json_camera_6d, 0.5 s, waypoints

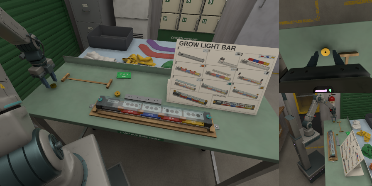R -485 -57 722, -1 71 70, 19 -69 70, 48. Base. Camera 509, 1 -71 -71
{"arm": {"position": [-0.485, -0.057, 0.722], "rotation": [-0.982, -0.144, 0.125, 0.190, -0.689, 0.699], "gripper": 0.048}, "base": [0.000, 0.000, 0.000]}

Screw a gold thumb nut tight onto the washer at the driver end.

{"arm": {"position": [-0.485, -0.044, 0.735], "rotation": [-0.982, -0.144, 0.124, 0.189, -0.687, 0.702], "gripper": 0.048}, "base": [0.000, 0.000, 0.000]}
